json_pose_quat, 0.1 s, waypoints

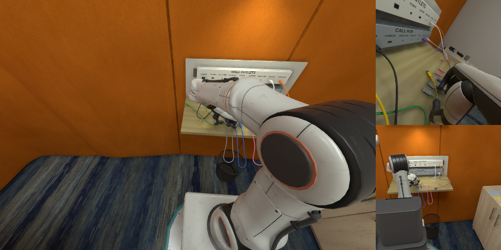R 509 -22 899, 6 -14 -99, 6 -99 14, 19, tips 24 39 155, 24 95 157, 9 62 106, -14 57 94, -30 55 84. Base. Camera 20 162 1418, 67 4 -74, 7 -100 0
{"arm": {"position": [0.509, -0.022, 0.899], "rotation": [0.069, 0.997, 0.030, 0.027], "gripper": 0.019, "thumb": [0.024, 0.039, 0.155], "index": [0.024, 0.095, 0.157], "middle": [0.009, 0.062, 0.106], "ring": [-0.014, 0.057, 0.094], "little": [-0.030, 0.055, 0.084]}, "base": [0.000, 0.000, 0.000]}

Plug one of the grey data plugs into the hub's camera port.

{"arm": {"position": [0.518, -0.025, 0.896], "rotation": [0.066, 0.997, 0.038, 0.023], "gripper": 0.017, "thumb": [0.024, 0.041, 0.153], "index": [0.024, 0.094, 0.156], "middle": [0.009, 0.062, 0.105], "ring": [-0.014, 0.058, 0.093], "little": [-0.030, 0.056, 0.084]}, "base": [0.001, 0.000, 0.000]}
